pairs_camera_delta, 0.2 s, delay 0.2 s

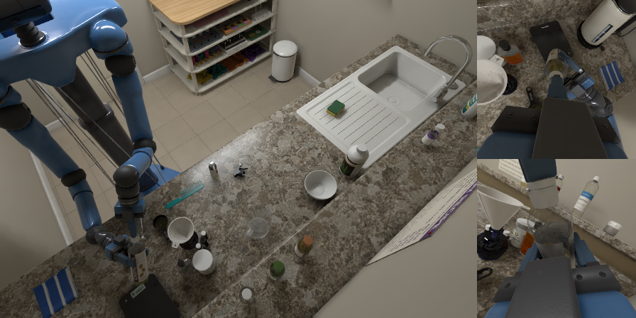R -378 374 1009, 90 28 -33, -40 30 -86, 60. L -383 269 972, -1 94 33, -99 3 -12, 0. Base. Camera 1215, -4 -52 -86

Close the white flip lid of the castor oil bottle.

R: position x=+1 y=-6 z=-3 rotation rx=-0.6 ry=+0.2 rz=-0.8 grip=-6 | L: position x=+0 y=-9 z=-1 rotation rx=-0.3 ry=-0.3 rz=+0.2 grip=+40
